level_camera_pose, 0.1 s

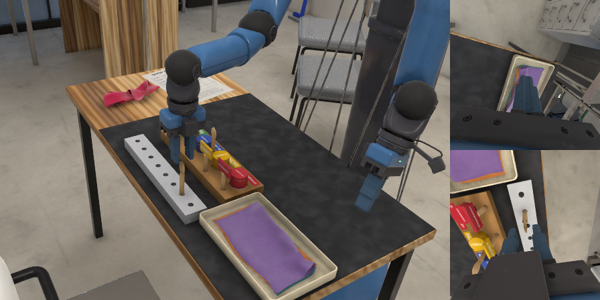R -66 640 928, 0 100 0, -85 0 -53, 27. L 314 602 731, -30 91 -28, -68 -41 -61, 0. Base. Camera 790, 3 56 83, 100 -6 0
R484660482500600500415500447027 L578650433470591472432459439000 B500500500

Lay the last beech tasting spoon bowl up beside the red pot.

R484661482
